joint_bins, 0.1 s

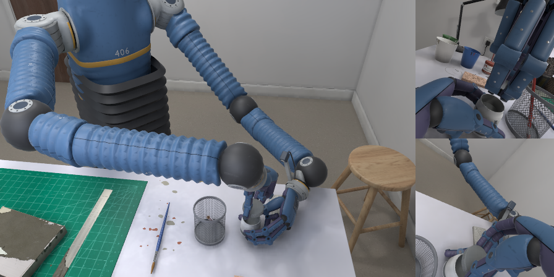R joints 97 23 -87 62 122 -77 -70, 897 -48 102, 0 0 -100, -26 97 0, 49, tips 15 9 144, 24 73 142, 6 73 142, -9 36 58. L joints 57 12 -30 64 94 -66 10, 883 -49 24, -46 -80 -37, -86 50 -1, 42, tips 14 -20 147, 24 -75 143, 6 -79 143, -10 -36 58. Torso joints 234. Camera 1271 -468 735, -63 48 -61, 61 79 -1

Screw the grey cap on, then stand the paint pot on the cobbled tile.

127 128 128 128 127 128 127 76 128 128 128 128 128 128 128 128 128 128 128 128 128 128 128 128 128 128 128 60 128 128 128 128 128 128 128 128 128 128 128 128 128
